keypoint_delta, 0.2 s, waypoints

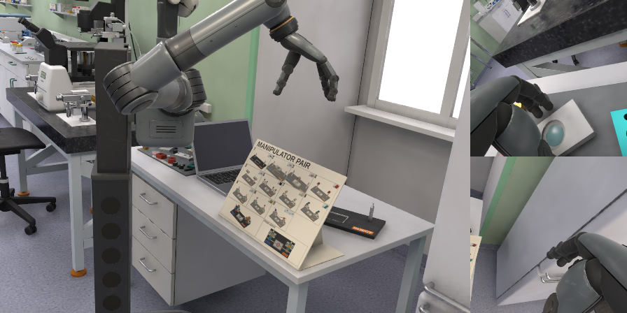R 170 182 1074, 0 100 0, 100 0 0, 96, tips 17 -13 122, 29 106 123, 6 107 125, -18 107 121. L -284 686 2226, -1 100 -1, 97 1 -25, 69, tips 17 -4 123, 27 -89 125, 6 -89 124, -13 -40 67. Base. Camera 715, 2 31 95, 100 -7 0

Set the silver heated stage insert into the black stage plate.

R500500500t500500500i500500500m500500500r500500500 L501502499495500502504500500t500500500i500500500m500501500r500500500 B500500500
